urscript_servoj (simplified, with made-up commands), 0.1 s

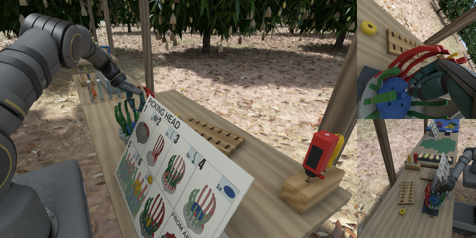R joints -53 59 17 56 -52 81 106, 406 417 162, -5 -9 -100, 87 -49 0, 5, tips 12 31 105, 20 50 106, 6 49 105. Torso joints 590. Base. Camera 210 -277 479, 43 78 -46, 87 -49 0
servoj([-0.9234, 1.0256, 0.3003, 0.9729, -0.9136, 1.4083, 1.8500])
rq_move(238)
set_thumb([0.012, 0.031, 0.105])
set_index([0.020, 0.050, 0.106])
set_middle([0.006, 0.049, 0.105])
set_torso([0.590])
set_base([0.000, 0.000, 0.0000])

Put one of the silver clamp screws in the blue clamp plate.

servoj([-0.9295, 1.1153, 0.2822, 0.9088, -0.9292, 1.3602, 1.8497])
rq_move(246)
set_thumb([0.013, 0.033, 0.104])
set_index([0.020, 0.049, 0.105])
set_middle([0.005, 0.049, 0.105])
